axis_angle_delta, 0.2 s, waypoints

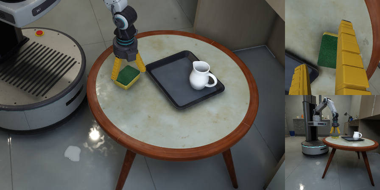R 558 -8 483, 0 0 -100, -93 -37 0, 100. Camera 1043 -841 1438, -29 59 -75, 88 47 3

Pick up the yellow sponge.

position: 0.0 0.0 0.0; rotation: 0.73 0.65 -0.20 0.1
